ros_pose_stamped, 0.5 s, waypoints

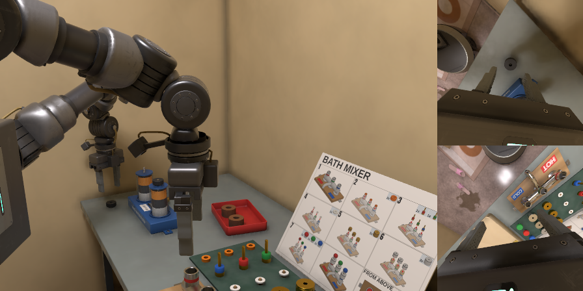R 525 -50 296, 0 0 -100, 0 100 0, 110. L 137 707 79, 0 0 -100, 56 83 0, 56. Base. Camera 623 -707 623, -7 96 -27, 100 7 -2
right_pose: {position: {x: 0.5252, y: -0.0497, z: 0.2963}, orientation: {x: 0.000, y: -1.000, z: 0.000, w: 0.000}}
right_gripper: {position: 0.1100}
left_pose: {position: {x: 0.1370, y: 0.7067, z: 0.0795}, orientation: {x: 0.293, y: 0.956, z: 0.000, w: 0.002}}
left_gripper: {position: 0.0563}
base: {forward: 0.0000, left: 0.0000, turn_left: 0.000}

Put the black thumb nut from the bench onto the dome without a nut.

right_pose: {position: {x: 0.5249, y: -0.0497, z: 0.2964}, orientation: {x: 0.000, y: -1.000, z: 0.000, w: 0.000}}
left_pose: {position: {x: 0.1381, y: 0.7077, z: 0.0152}, orientation: {x: 0.293, y: 0.956, z: 0.000, w: 0.003}}
